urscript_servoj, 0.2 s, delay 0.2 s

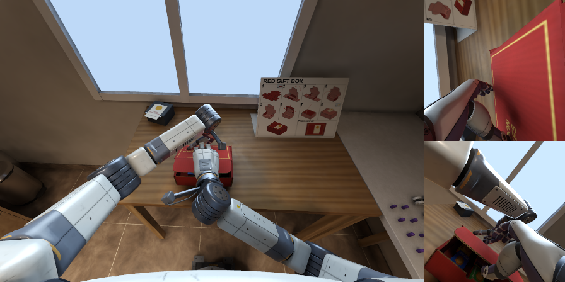R joints 14 10 -60 121 -36 -78 53, 461 40 192, 50 7 -87, 86 11 50, 67, tips 15 4 125, 21 86 125, 4 87 126, -12 87 122, -27 86 110. L joints 52 7 -60 69 25 -85 -8, 612 58 100, -2 60 -80, -63 61 47, 96, tips 14 12 122, 21 -105 124, 4 -106 125, -13 -106 121, -28 -103 103. Torso joints 841. Base. Head 0 50. Camera 127 0 708, 64 0 -77, 0 -100 0
servoj([0.2489, 0.1759, -1.0467, 2.1052, -0.6259, -1.3575, 0.9183]) # right
rq_move(76) # right
set_thumb([0.015, 0.004, 0.125]) # right
set_index([0.021, 0.086, 0.125]) # right
set_middle([0.004, 0.087, 0.126]) # right
set_ring([-0.012, 0.087, 0.122]) # right
set_little([-0.027, 0.086, 0.110]) # right
servoj([0.9003, 0.1201, -1.0486, 1.2042, 0.4416, -1.4911, -0.1361]) # left
rq_move(0) # left
set_thumb([0.014, 0.012, 0.122]) # left
set_index([0.021, -0.105, 0.124]) # left
set_middle([0.004, -0.106, 0.125]) # left
set_ring([-0.013, -0.106, 0.121]) # left
set_little([-0.028, -0.103, 0.103]) # left
set_torso([0.841])
set_base([0.000, 0.000, 0.0000])
set_head([0.0001, 0.8715])

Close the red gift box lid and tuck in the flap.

servoj([0.1720, 0.1580, -1.0883, 2.1818, -0.5849, -1.5020, 0.8644]) # right
rq_move(89) # right
set_thumb([0.015, 0.002, 0.124]) # right
set_index([0.021, 0.082, 0.125]) # right
set_middle([0.004, 0.083, 0.126]) # right
set_ring([-0.012, 0.084, 0.122]) # right
set_little([-0.028, 0.086, 0.109]) # right
servoj([0.8980, 0.1205, -1.0490, 1.2032, 0.4398, -1.4847, -0.1341]) # left
set_thumb([0.018, 0.010, 0.123]) # left
set_index([0.021, -0.106, 0.125]) # left
set_ring([-0.013, -0.107, 0.121]) # left
set_little([-0.028, -0.104, 0.102]) # left
set_base([0.000, 0.000, -0.0002])
